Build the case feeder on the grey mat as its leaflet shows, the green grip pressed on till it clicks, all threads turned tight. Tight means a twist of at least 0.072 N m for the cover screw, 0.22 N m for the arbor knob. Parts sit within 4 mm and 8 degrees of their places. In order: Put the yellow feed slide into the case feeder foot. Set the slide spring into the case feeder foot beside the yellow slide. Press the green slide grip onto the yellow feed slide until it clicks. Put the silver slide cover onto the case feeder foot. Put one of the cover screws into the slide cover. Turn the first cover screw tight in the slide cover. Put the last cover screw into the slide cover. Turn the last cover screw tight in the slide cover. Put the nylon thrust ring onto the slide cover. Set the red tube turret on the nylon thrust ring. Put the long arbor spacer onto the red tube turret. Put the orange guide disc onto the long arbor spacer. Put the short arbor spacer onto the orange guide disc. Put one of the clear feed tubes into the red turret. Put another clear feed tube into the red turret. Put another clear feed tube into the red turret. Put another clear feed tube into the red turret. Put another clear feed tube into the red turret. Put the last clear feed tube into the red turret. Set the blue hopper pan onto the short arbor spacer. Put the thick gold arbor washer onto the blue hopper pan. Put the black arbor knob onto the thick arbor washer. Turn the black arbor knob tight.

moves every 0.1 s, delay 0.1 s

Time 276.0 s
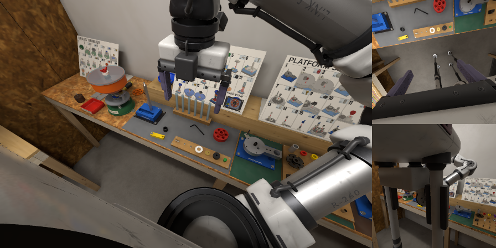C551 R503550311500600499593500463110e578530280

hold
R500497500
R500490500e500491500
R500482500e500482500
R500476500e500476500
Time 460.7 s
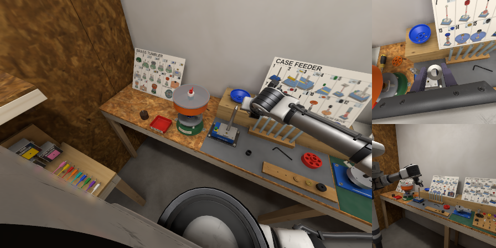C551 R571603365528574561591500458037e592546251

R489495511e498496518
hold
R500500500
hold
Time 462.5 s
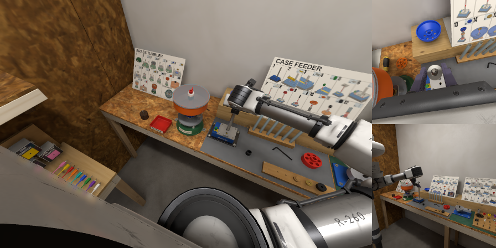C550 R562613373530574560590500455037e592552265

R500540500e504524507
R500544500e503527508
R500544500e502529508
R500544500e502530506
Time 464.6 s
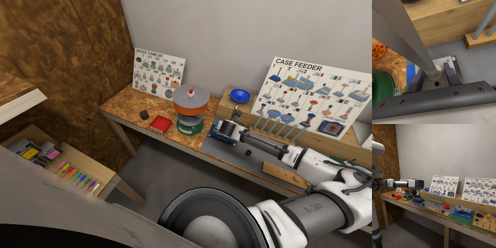C550 R562651373530574560590500455048e594577269

R496493493e501492497
R492484485e502486492
R488476480e503483489
R486475477500500500497
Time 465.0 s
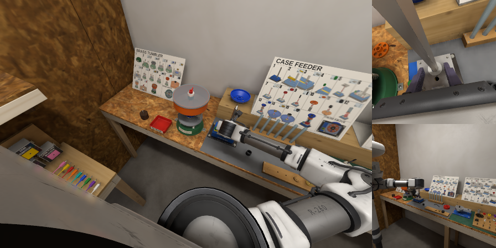C551 R559646368530574560590500456048e595574266

R493478473e503484479
R507482470500500500495e503482468
R527488473e503481457
R544495477e500483453
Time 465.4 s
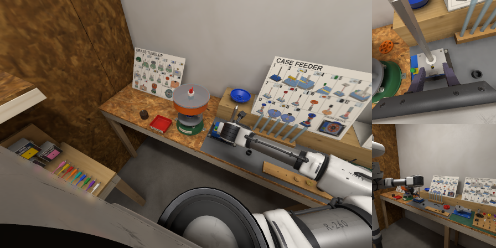C551 R561638357530574560590500456043e596566254

R552501480e498485453
R553502481500500500496e496486456
R553501483e494486464
R553503484e494487469
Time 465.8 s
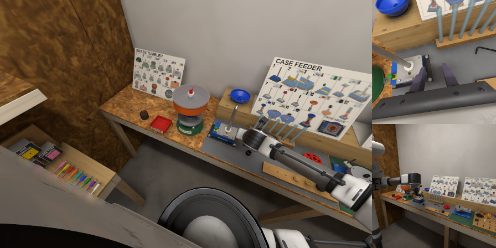C551 R582639349530574560590500456039e595560236

R554505485e493487478
R554506486499500500500e494487484
R553506486e495488489
R553505486e496487494
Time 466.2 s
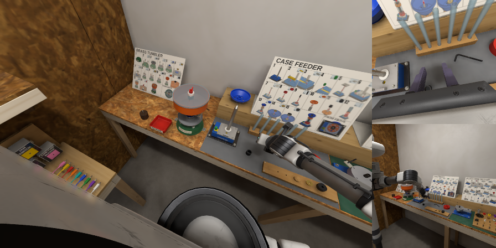C551 R605640343530574560590500456039e592554229

R553507486e497486499
R553507486
R553506487e499491506
R553506487e501499507
